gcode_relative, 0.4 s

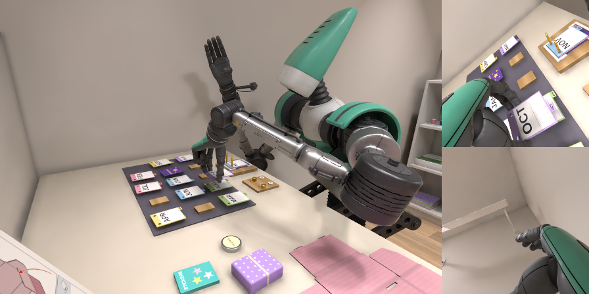R 450 -113 394, 27 88 39, 20 -45 87, 96, tips 15 -12 123, 21 106 124, 4 106 125, -13 107 122, -28 104 102. L 510 134 62, 0 -1 -100, -38 93 -1, 53, tips 15 -12 125, 24 -80 126, 6 -80 126, -10 -41 61, -21 -40 55. Base. Camera 578 820 362, -13 -94 -31, -99 13 -1

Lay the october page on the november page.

T2 G91 G1 X-37.1 Y-74.6 Z14.5 A-0.2 B0.0 C-1.0 S38.1
